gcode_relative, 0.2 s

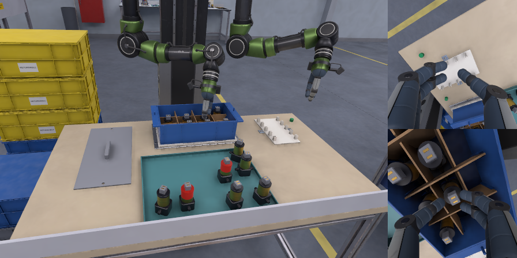R 282 42 97, -10 0 -99, -92 38 9, 24, tips 0 -21 145, 12 21 147, -12 20 147. L 341 460 190, 0 0 -100, 85 -53 0, 17, tips 0 18 146, 12 -17 147, -12 -16 146. Base. Camera 1145 -202 561, -83 19 -52, 19 98 5

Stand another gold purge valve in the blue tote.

T1 G91 G1 X1.1 Y-0.2 Z10.5 A0.0 B0.0 C0.0 S24.9
T2 G91 G1 X0.0 Y0.0 Z0.0 A0.0 B0.0 C0.0 S16.7
